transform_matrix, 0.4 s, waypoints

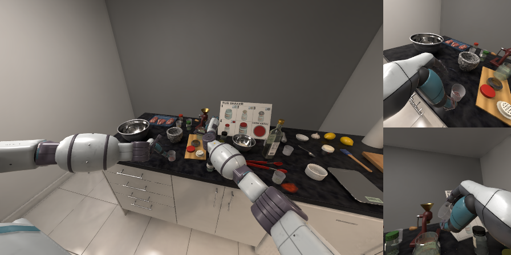R 993 220 1076, 80 41 -44, 59 -41 69, 46, tips 21 24 153, 30 90 155, 6 91 155. L 641 425 1019, 54 -30 -79, -49 -87 -1, 84, tips 21 -6 153, 30 -110 155, 5 -111 155. Base. Camera 135 33 1555, 80 31 -51, 37 -93 0
right matrix: -0.101 0.591 0.800 0.993 0.817 -0.410 0.406 0.220 0.568 0.695 -0.441 1.076; gripper: 0.046; thumb: 0.021 0.024 0.153; index: 0.030 0.090 0.155; middle: 0.006 0.091 0.155
left matrix: 0.684 -0.489 0.541 0.641 -0.388 -0.872 -0.298 0.425 0.618 -0.006 -0.786 1.019; gripper: 0.084; thumb: 0.021 -0.006 0.153; index: 0.030 -0.110 0.155; middle: 0.005 -0.111 0.155
base: 0.000 0.000 0.000

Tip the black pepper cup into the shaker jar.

right matrix: -0.107 0.593 0.798 1.007 0.838 -0.378 0.393 0.234 0.535 0.711 -0.456 1.061; gripper: 0.043; thumb: 0.021 0.026 0.153; index: 0.030 0.089 0.155; middle: 0.006 0.090 0.154
left matrix: 0.683 -0.490 0.542 0.640 -0.388 -0.872 -0.299 0.426 0.619 -0.006 -0.786 1.019; middle: 0.005 -0.110 0.155
